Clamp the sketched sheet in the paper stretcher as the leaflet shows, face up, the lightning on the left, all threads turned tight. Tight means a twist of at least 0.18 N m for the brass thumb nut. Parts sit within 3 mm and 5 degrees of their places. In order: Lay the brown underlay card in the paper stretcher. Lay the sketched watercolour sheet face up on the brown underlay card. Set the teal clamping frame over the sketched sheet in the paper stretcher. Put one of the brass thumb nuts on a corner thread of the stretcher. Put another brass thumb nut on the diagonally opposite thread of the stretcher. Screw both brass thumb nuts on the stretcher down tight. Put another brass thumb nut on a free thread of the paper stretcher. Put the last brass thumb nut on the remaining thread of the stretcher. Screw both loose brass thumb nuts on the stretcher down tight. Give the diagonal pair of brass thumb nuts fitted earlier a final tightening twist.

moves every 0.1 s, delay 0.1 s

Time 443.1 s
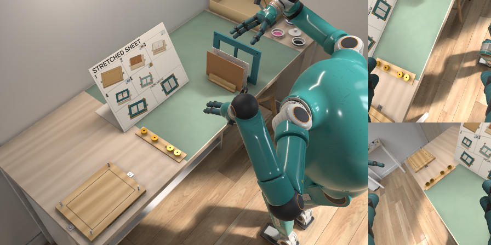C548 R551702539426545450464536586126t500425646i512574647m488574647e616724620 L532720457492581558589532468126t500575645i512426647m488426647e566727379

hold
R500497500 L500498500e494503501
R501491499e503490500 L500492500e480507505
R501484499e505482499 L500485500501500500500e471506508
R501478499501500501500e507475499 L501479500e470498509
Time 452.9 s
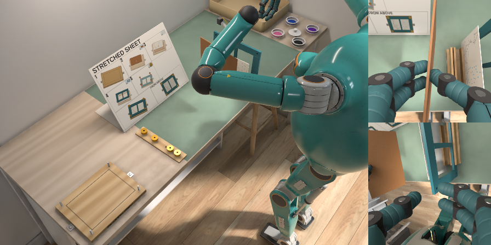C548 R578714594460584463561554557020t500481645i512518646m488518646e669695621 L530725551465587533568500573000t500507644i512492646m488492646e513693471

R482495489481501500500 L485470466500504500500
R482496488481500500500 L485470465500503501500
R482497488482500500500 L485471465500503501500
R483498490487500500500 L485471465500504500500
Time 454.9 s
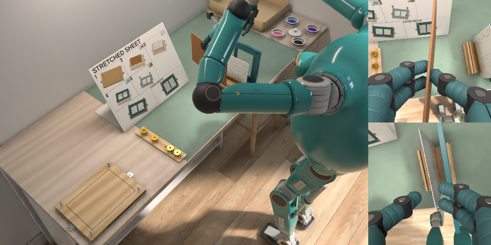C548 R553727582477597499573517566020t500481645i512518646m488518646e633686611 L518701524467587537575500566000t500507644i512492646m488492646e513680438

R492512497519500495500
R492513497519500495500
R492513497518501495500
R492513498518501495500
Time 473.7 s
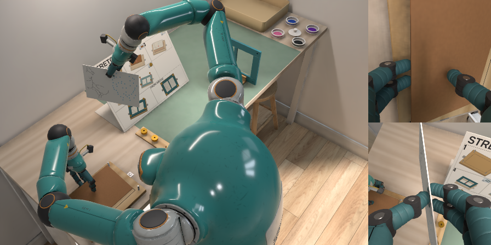C548 R434701489452587515530499596000t500493645i512506645m488506646e519667526 L408781430526595480573467440044t500531646i512470647m488470647e411717371

L499500502
hold
hold
hold
hold
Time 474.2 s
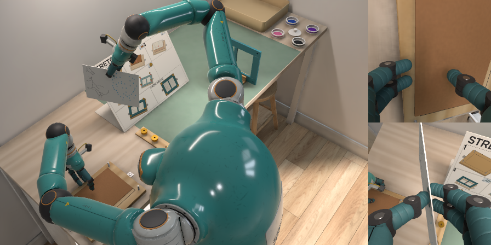C548 R434701489452587515530500596000t500493645i512506645m488506646e519667526 L406781431525595480573468440044t500531646i512470647m488470647e411716372

L500501500499500500500
hold
L500501500
L501501498
L503501497
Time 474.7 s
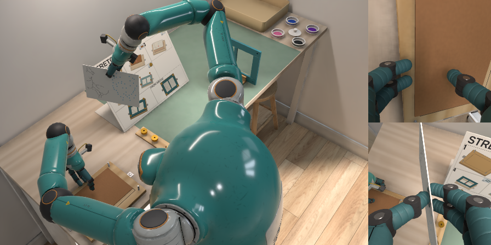C548 R434701489452587515530500596000t500493645i512506645m488506646e519667526 L406781431525594479573467440044t500531646i512470647m488470647e411716373

L504501496
L505501496
L505501496
L505501497
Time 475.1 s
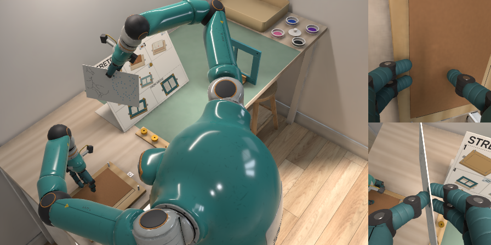C548 R434701489452587515530500596000t500493645i512506645m488506646e519667526 L408782430525594479573467440044t500531646i512470647m488470647e411717371

L504501497
L504502496
hold
L501501499500500500500
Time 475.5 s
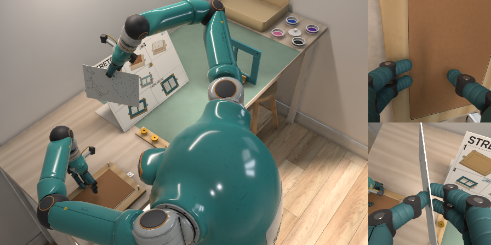C548 R434701489452587515530500596000t500493645i512506645m488506646e519667526 L409782428525595479573467440043t500531646i512470646m488470646e410718369

hold
hold
L499490501
Rm500488494 L498481502501500501500
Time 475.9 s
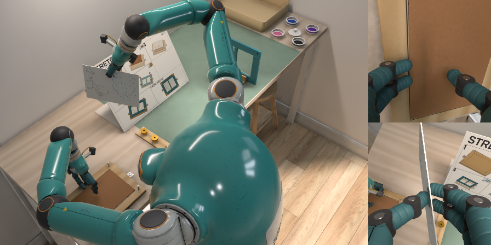C548 R434701489452587515530500596000t500493645i512506645m488506646e519667526 L410782428525595479573468440043t500531646i512470646m488470646e410718368

L502479500503500503500
L507485495505500505500t500504500i500496500m500496500
L513492491507500508500t500513500i500488500m500487500
L517499488509501511500t500520500i500480500m500479500
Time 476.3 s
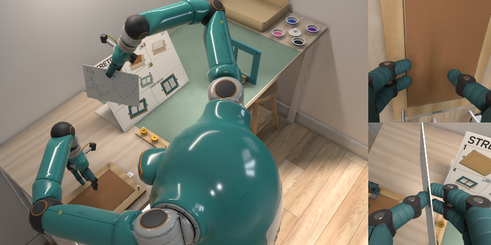C548 R434701489452587515529500596000t500493645i512506645m488506646e519667526 L411774427519597485575476438047t500533646i512468646m488469647e407714364

L521505485511501512500t500525500i500474500m500474500
L522509484511501512500t500527500i500475500m500475500
L515506490507501508500t500525500i500478501m500475500
Lt500518499i500487500
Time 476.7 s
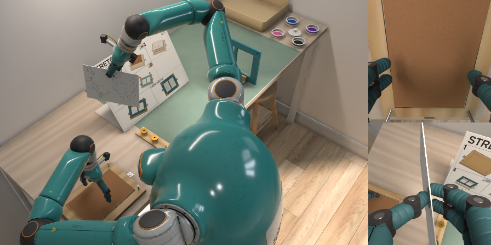C548 R434701489452587515529500596000t500493645i512506645m488506646e519667526 L419776421501600499576499435105t500562646i512440647m488440647e405716350

Lt500508499i500490499
Lt500503499
Li500496499m500499500
Lt500505498i500494498m500496498
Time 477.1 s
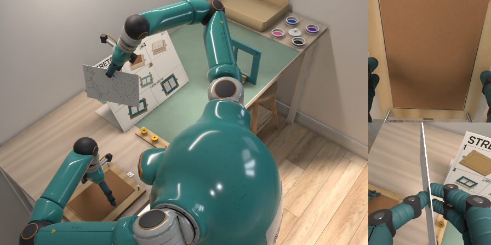C548 R434701489452587515530500596000t500493645i512506645m488506646e519667526 L420776421500600500576500435126t500575646i512428647m488426647e405717349

Lt500513493i500486493m500487493
Lt500521486i500477487m500478487
Lt500523482i500476484m500476484
hold
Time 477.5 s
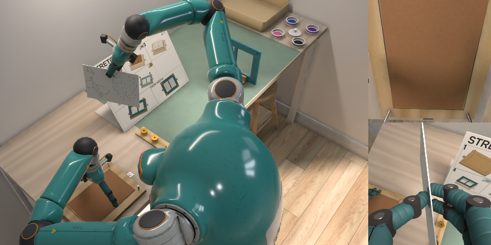C548 R434701489452587515530500596000t500493645i512506645m488506646e519667526 L420776421500600500576500435126t500591636i512410638m488411639e405717349

Lt500508492m500491492
hold
hold
L500504500t500497503i500504502m500504502
